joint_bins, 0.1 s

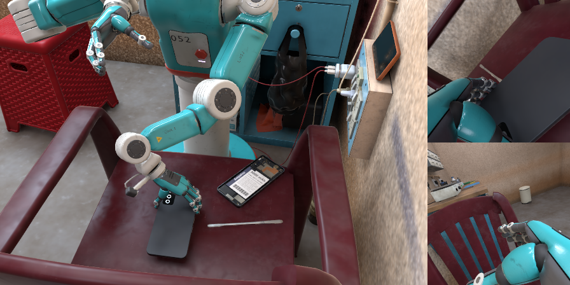R joints 113 30 -65 122 -143 91 -33, 445 6 825, 57 74 -36, 78 -62 -3, 63, tips 10 -8 81, 14 69 82, 3 70 83, -8 70 80, -19 69 68. L joints 63 -9 -51 52 -5 -112 136, 429 51 459, 14 6 -99, 8 -100 -4, 63, tips 10 13 78, 14 -73 80, 3 -73 80, -9 -73 79, -18 -67 68. Torso joints 17. Camera 904 251 1110, -72 -18 -68, -23 97 -1

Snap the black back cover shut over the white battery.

128 128 128 128 128 128 128 255 128 128 128 128 128 128 128 128 128 128 128 128 128 128 128 128 128 128 128 128 128 128 246 128 128 128 128 128 128 128 128 128 129 129 128 128 128 128 128
